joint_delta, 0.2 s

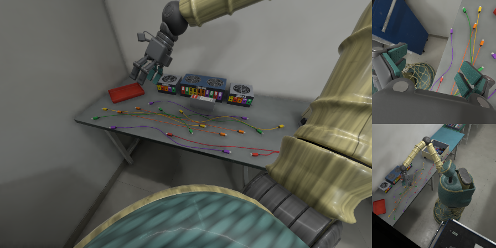R joints 160 39 30 117 -8 -50 -22, 600 -98 291, -2 63 -78, 70 -55 -46, 112. Torso joints 479. Base. Head -27 46. Camera 122 -37 528, 62 -31 -72, -45 -89 0

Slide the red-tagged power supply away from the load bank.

R504512473491412464514501 B500500500 E501500
